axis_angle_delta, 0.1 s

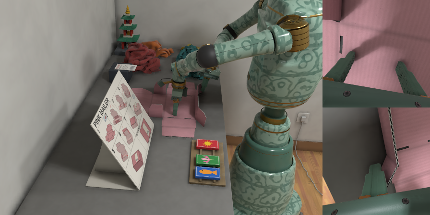R 352 -117 840, 23 9 -97, 97 3 23, 0. L 478 63 815, 6 0 -100, -1 -100 0, 78. Base. Camera 395 1504 1659, 9 -86 -50, -99 -12 2

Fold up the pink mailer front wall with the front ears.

right position: 1.4 -2.6 -1.6; rotation: -0.96 0.28 0.03 0.4
left position: -0.2 0.1 -0.7; rotation: 0.74 0.37 -0.56 0.6
base: 0.0 0.0 0.0
